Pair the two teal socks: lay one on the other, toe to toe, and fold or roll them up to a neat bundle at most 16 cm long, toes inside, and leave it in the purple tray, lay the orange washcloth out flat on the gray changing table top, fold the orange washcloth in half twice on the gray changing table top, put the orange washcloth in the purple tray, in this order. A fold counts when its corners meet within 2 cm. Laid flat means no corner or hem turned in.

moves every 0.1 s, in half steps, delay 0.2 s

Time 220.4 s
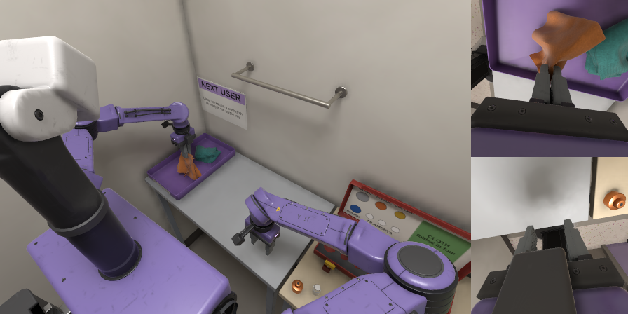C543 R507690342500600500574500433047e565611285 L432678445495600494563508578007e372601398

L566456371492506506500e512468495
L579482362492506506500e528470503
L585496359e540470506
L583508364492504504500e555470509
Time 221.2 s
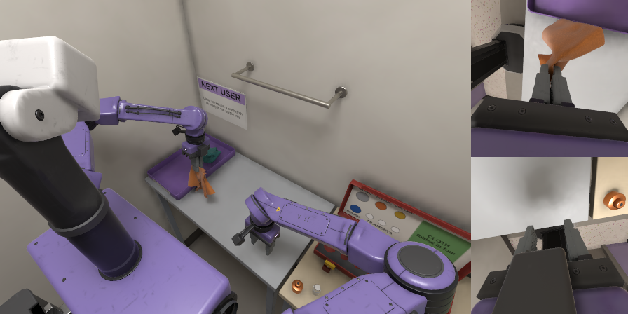C543 R507690342500600500574500433047e565611286 L455670404488599488565517574007e381591397

L558544411492500504500
L541534434
L524520461
hold
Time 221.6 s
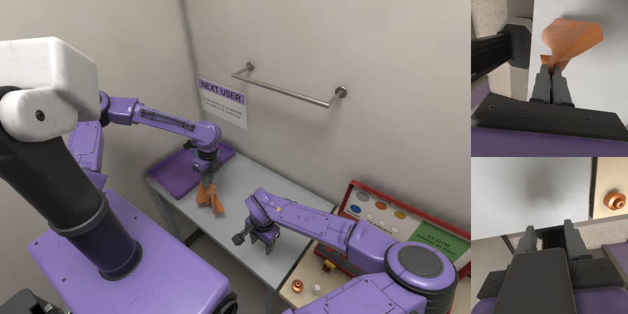C543 R507690342500600500574500433047e565611286 L463676393486598485565521573007e393589399

hold
hold
hold
hold
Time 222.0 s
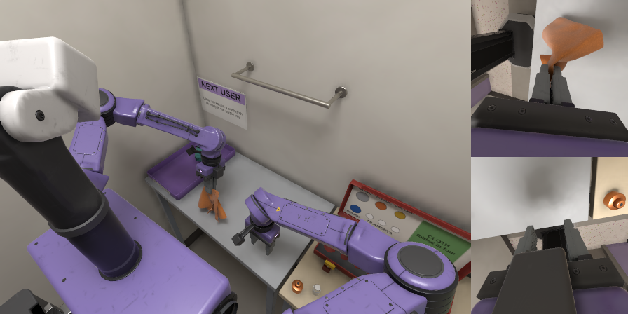C543 R507690342500600500574500433047e565611285 L464677391486598484565521573007e395589399

hold
hold
hold
hold
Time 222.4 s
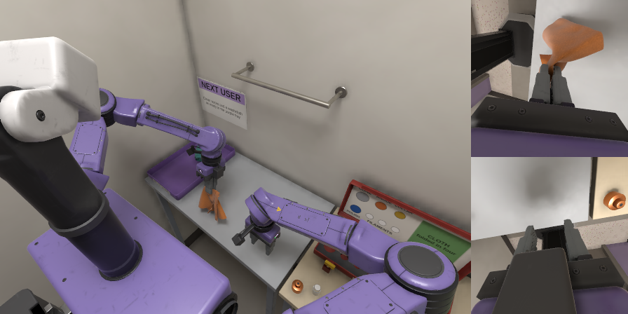C543 R507690342500600500574500433047e565611285 L464677390486598484565521573007e395589399

hold
hold
hold
hold
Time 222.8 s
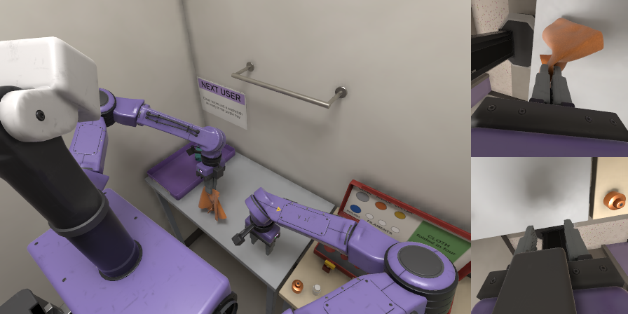C543 R507690342500600500574500433047e565611285 L464677391486598484565521573007e395589399

hold
hold
hold
hold
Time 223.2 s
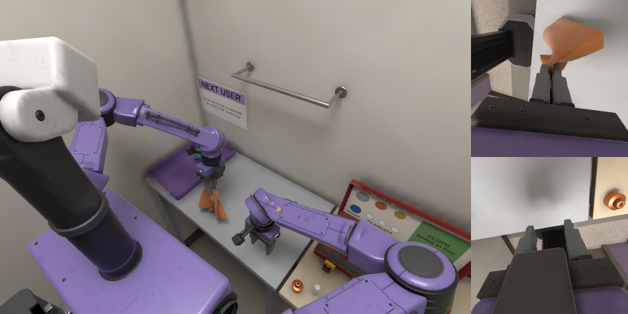C543 R507690342500600500574500433047e565611285 L464677391486598484565521573007e395589399

hold
hold
hold
hold
hold
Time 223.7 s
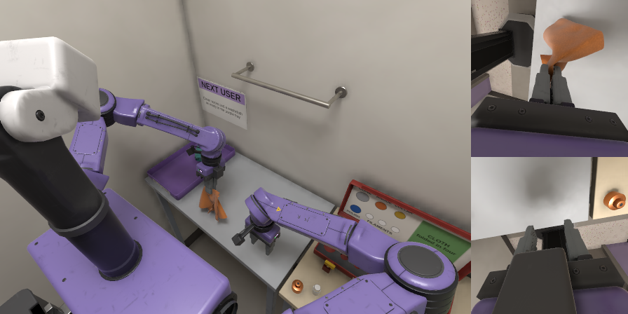C543 R507690342500600500574500433047e565611285 L464677391486598484565521573007e395589399

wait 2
L521514511498500502500e526514507
L541528524496500504500e553526511
L560542535494500506500
L570548540492500506500
L576548542492500506500
L578548540492500506500
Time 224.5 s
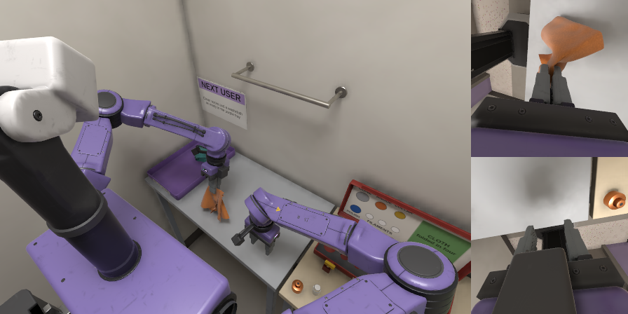C543 R507690342500600500574500433047e565611286 L470681394484597482565524572008e404593401

L580548540492500506500
L580552538492500504500
L576556538494500504500
L574562536494500504500
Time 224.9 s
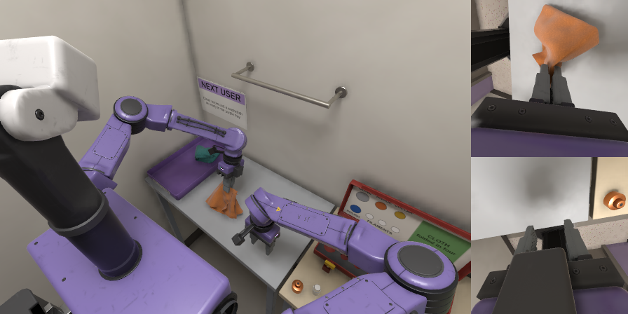C543 R507690342500600500574500433047e565611286 L482689401479595478564530571008e420601400

L570564534494500506500
L566566531494500506500
L559566525
L549562522498500502508
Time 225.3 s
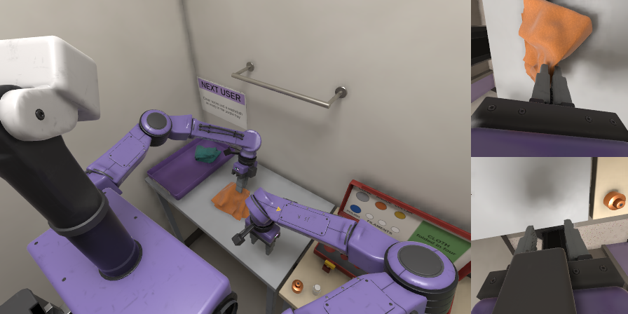C543 R507690342500600500574500433047e565611286 L494699407476593473562536569008e436614395

L535542516
L523520513500500500515
L515502511
L513490511502500498500
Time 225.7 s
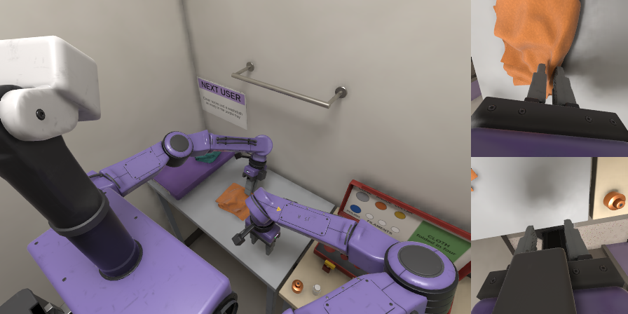C543 R508690342500600500574500433047e565611286 L500707410474592472562538569028e446626386

L513474513506500494500
L513456515513500489500
L502446504517502483500e437410559
L489442489521502481500e415396564
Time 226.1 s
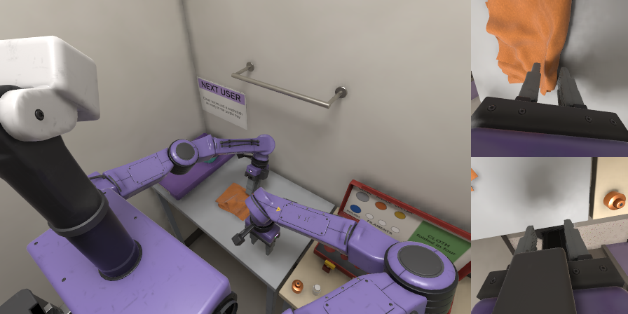C543 R508690342500600500574500433047e565611285 L502705411476593473562536569030e447625386

L477440471523504477500e401390561
L468438460525506475500e400390547
L470448459521506479500
L478468469
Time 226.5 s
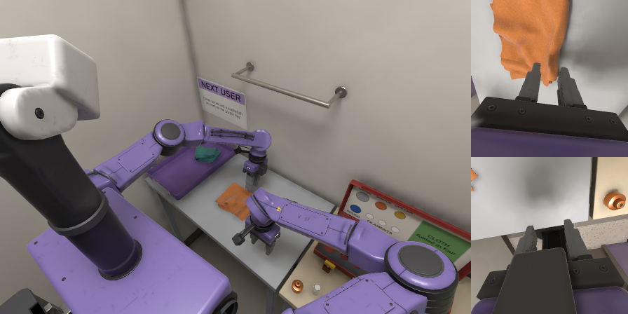C543 R507690342500600500574500433047e565611285 L501696410485598485566521572030e433608396

hold
L496496494500500498500
hold
hold
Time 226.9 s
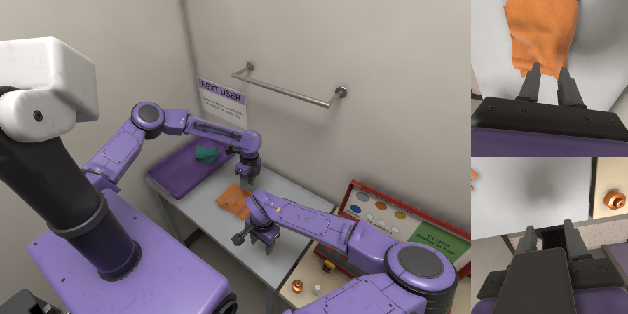C543 R507690342500600500574500433047e565611285 L498691405493599492569511572030e427601397

R496500504500498500503 L494498504500504498503
R480502531500492500500 L471484529498524494500
R461504564500482500504 L443468557495548488504
R443508593500476500500 L420454582491566482500
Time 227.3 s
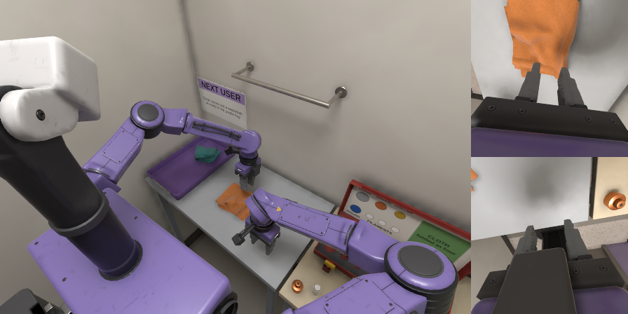C543 R507690342500600500575500434050e565611287 L497690406494599492571510570033e425601398

R430510612500472500500 L409452593491574480503
R424514618502472500500 L412456589491572480500e393518521
R422518620502472500500 L420466580493566482500
R422524622502474500500 L431476568493558486500
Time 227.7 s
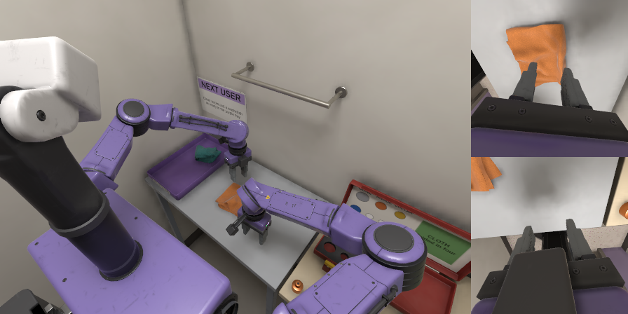C543 R499691356500600499582499443053e556612302 L486684418499599490590505544040e409601402

R422528624502476502500 L441486561495552488503
R422532624502476502500 L447492555495546488500
R424536618502478502500 L452496548495540490500
R433544602502480500500 L466496534498528492500
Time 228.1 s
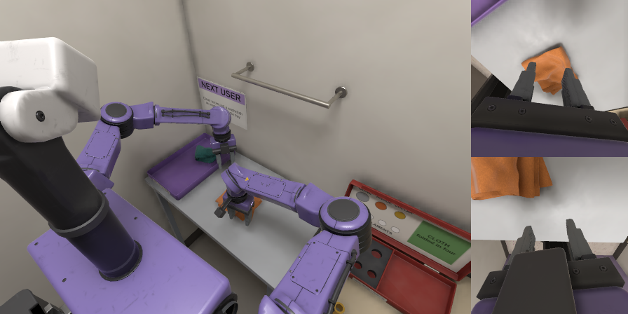C543 R486695377500600499590500456053e540616318 L474680430504599485599498510043e398604404

R446550581502484500500 L479496521498518496500
R467540552
R485524529504494500500
R497510512
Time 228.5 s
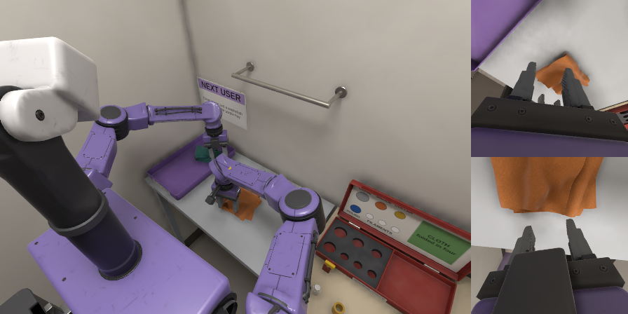C543 R477701390500600499593499464053e523622326 L470680434505598483600494498043e396606404

hold
hold
hold
R506514498498496494489
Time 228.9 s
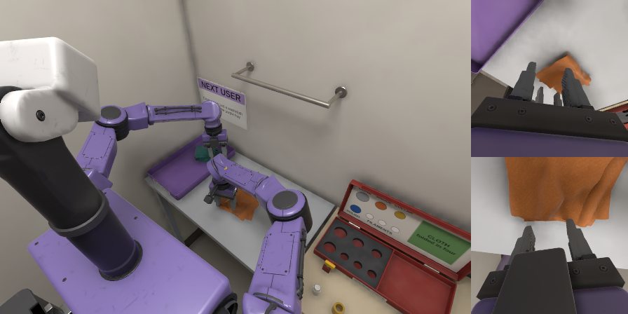C543 R476704392500600500594500466053e521623327 L470679434505598483600495497043e396606404

R512528493495494490500
R512540493495494490500
R510540495
R504534498500498496500
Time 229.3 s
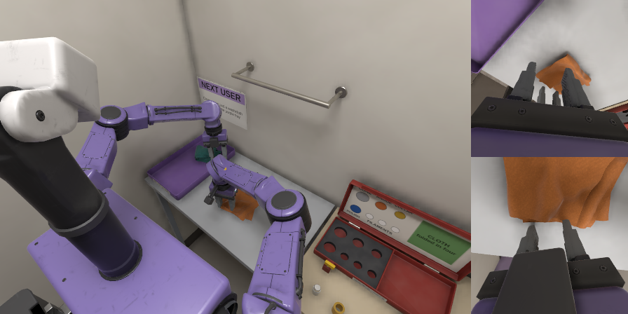C543 R477706392503600499595497468042e520624327 L470679434505598483600495497043e396606404

R502526498
R504516498500500500500
R508508496500502502508
R512506493500504502500
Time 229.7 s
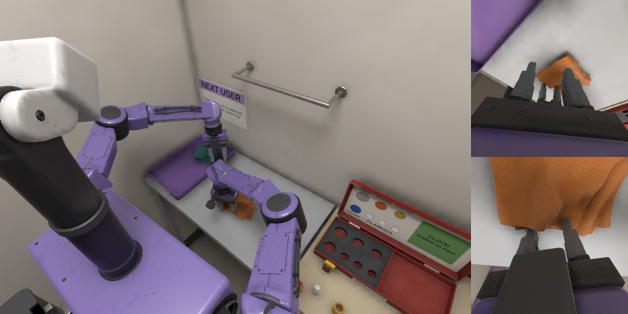C543 R477711392505600498595495469042e519627327 L470679434505598483600495497043e396606404

R512506493500504502509
R516506493500506502500
R514506493500504502508
R516506493498506500500
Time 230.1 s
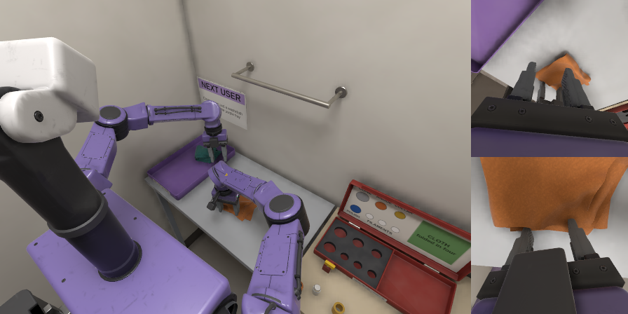C543 R479711391504600499594496467059e521627326 L470679434505598483600495497043e396606404

R514506493498504500509
hold
R508506496
hold
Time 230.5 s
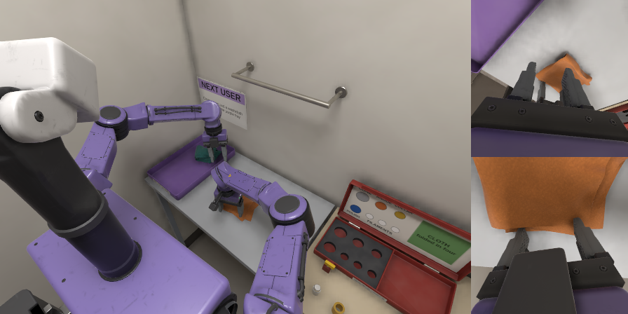C543 R481711390503600499594497465076e524627326 L470679434505598483600495497043e396606404

hold
hold
hold
R502494500
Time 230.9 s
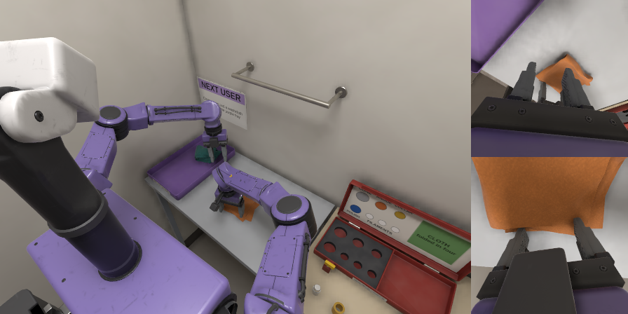C543 R481711390502600499594498465076e524627325 L470679434505598483600495497043e396606404

R500486498498506498500
R490484497500526500500
R478488495500544502490
R476500495500542502490
R484508495500528502490
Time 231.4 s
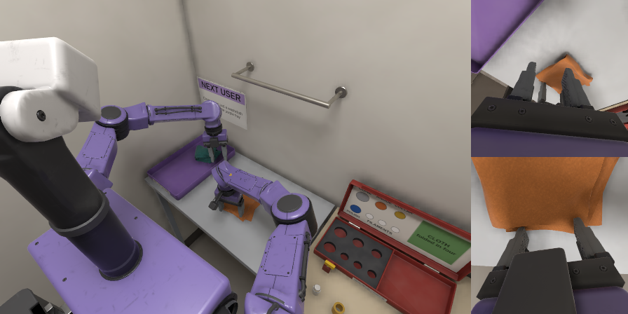C543 R480709389502600499590497456066e524626325 L470679434505598483600495497043e396606404

R494514498500512500491
R500516500
R504512500500498500500
R506506498500492500508
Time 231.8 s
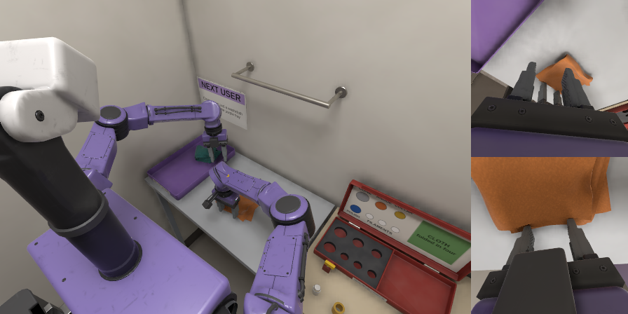C543 R478711389502600499584498445057e523627326 L470679434505598483600495497043e396606404

R512506497500490500500
R514506497500488500508
R516504497500486500500
R514504497500486500508
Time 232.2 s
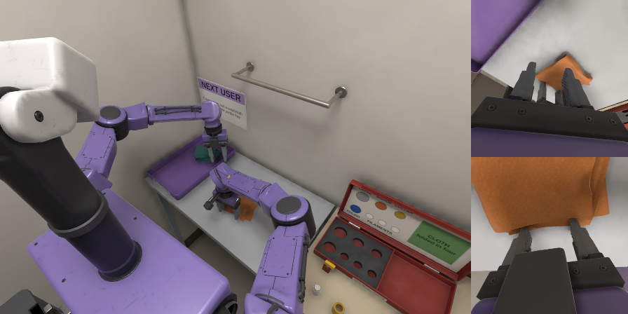C543 R479711389501600499586499449073e524627325 L470679434505598483600495497043e396606404

R512504497
hold
hold
hold
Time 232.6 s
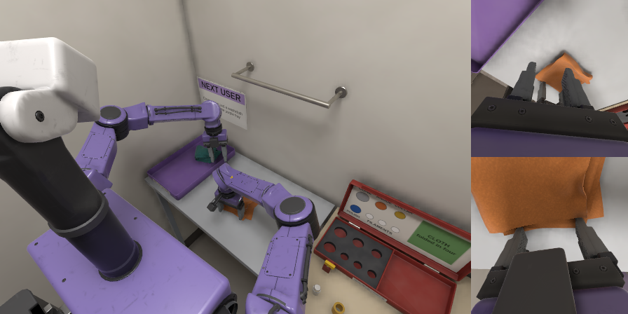C543 R481711388501600500589499454081e526627325 L470679434505598483600495497043e396606404

R502496498e502504498
R502488498498502500490
R494486496498510500500
R488488497500518502500
R488498497
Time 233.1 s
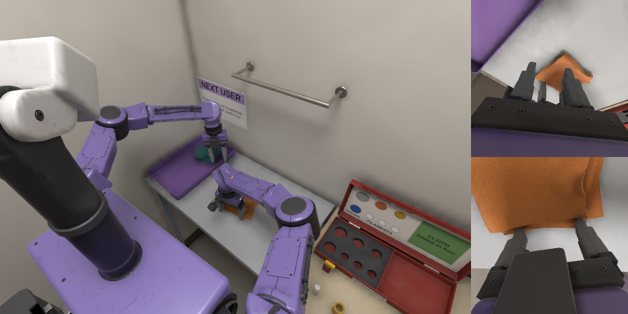C543 R481710388501600499588499453081e526627324 L470679434505598483600495497043e396606404

R492506498502512500500
R498514500
R500516500500502500500
R500512500
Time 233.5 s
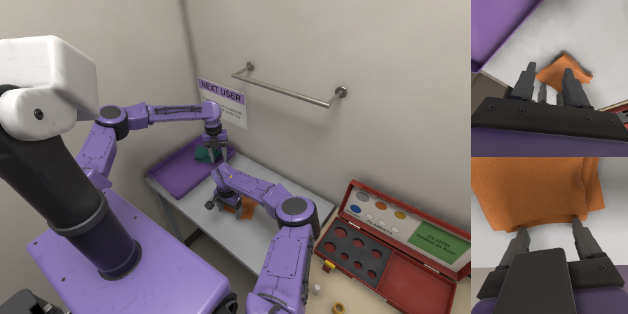C543 R479710388501600500585499447071e526627324 L470679434505598483600495497043e396606404

hold
R502504498
R504504498500498500505
R506504496
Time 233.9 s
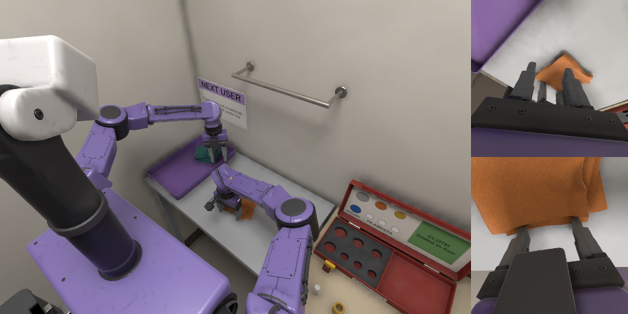C543 R479711388500600500584500446071e526628324 L470679434505598483600495497043e396605404

R508504496500496500506
R510504495
R510504495498496500506
R510504495
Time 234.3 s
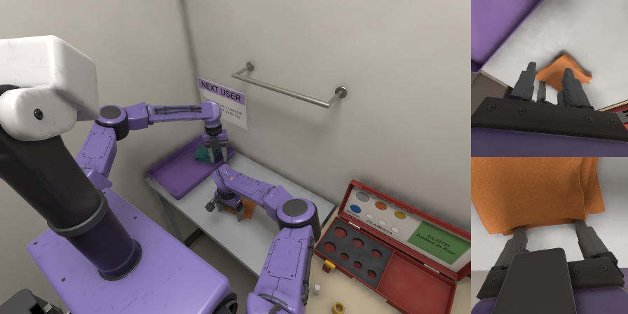C543 R480711387500600500585500447082e527628324 L470679434505598483600495497043e396606404

R508504496498496500505
hold
R504504498
hold
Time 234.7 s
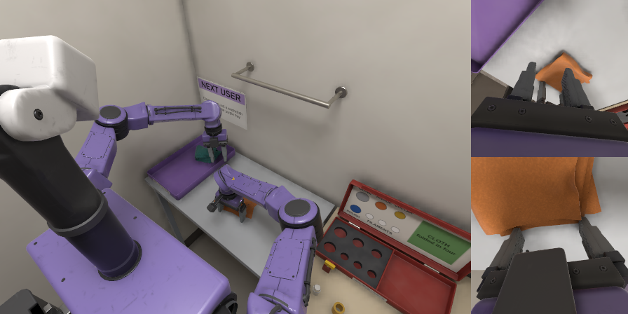C543 R481711387500600500586500449092e528628323 L470679434505598483600495497043e396606404

hold
R508482500498498498497
R518462499500494498490
R542446500500484500490
R566438501500474500478
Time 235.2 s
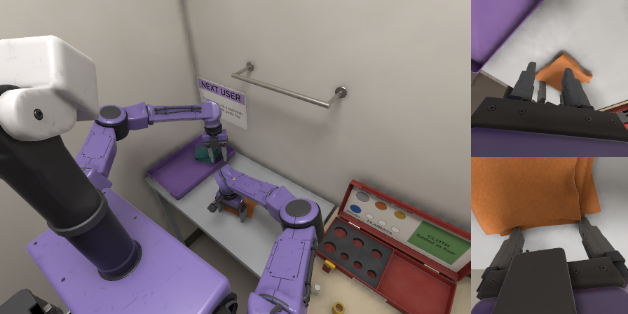C543 R482710387500600500586500450082e529626323 L470679434505598483600495497043e396606404

R584438502500466500500
R588442502500464500500
R566458503500472500500
R538476500
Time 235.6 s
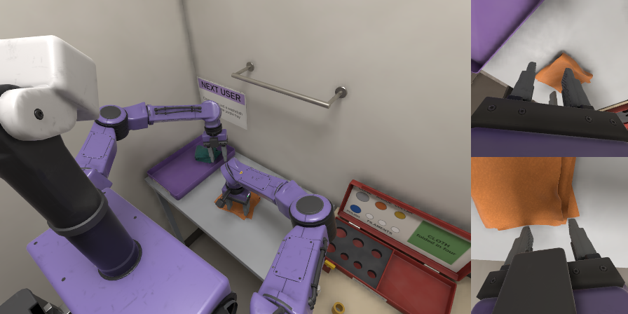C543 R493700387500600501593500464060e537619320 L470679434505598483600495497043e396606404

hold
hold
hold
hold
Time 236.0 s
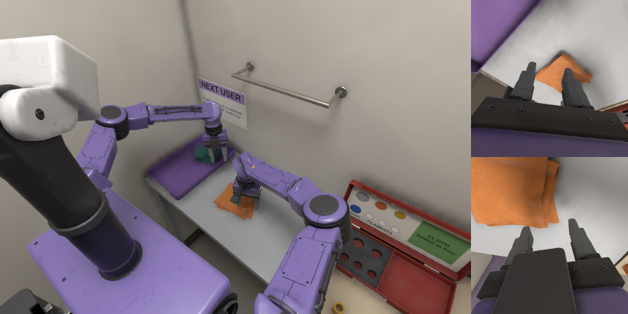C543 R498697387500600500596500471060e539617318 L470679434505598483600495497043e396606404

R504504502500526498500
R508508506502552496500
R512512507502574496500
R514514507504582494500
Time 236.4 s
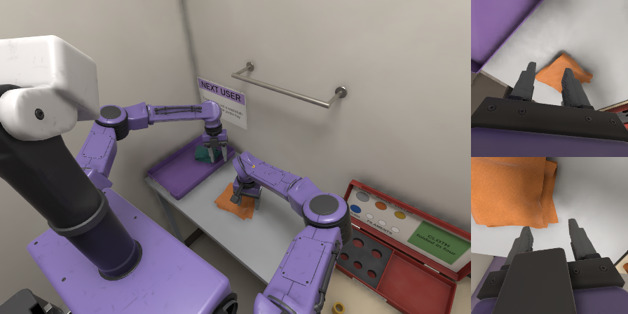C543 R498697387501600500592499462060e539618318 L470679434505598483600495497043e396606404

R514514507504584494500
R512512507504584494500
R512512507504586494500
R512510507504586494503
